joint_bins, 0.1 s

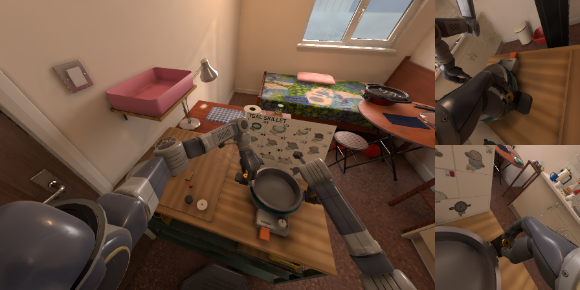R joints 40 43 -67 94 3 -108 84, 516 -270 103, 0 0 -100, 49 -87 0, 15, tips 12 32 124, 24 61 125, 5 62 124, -10 43 56, -22 41 51. L joints 5 71 -71 38 100 -94 -104, 523 11 103, 1 -2 -100, 70 72 -1, 15, tips 14 -32 124, 25 -63 126, 6 -60 125, -10 -43 56, -22 -42 51. Torso joints 608. Base. Camera 114 23 673, 69 21 -69, 30 -96 0

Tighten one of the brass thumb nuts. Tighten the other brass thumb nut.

128 128 128 128 128 128 128 2 122 114 134 130 136 131 128 134 131 128 128 128 128 128 128 128 128 128 128 128 128 128 0 127 140 134 130 119 132 128 123 130 128 128 128 128 128 128 128 128 128 128
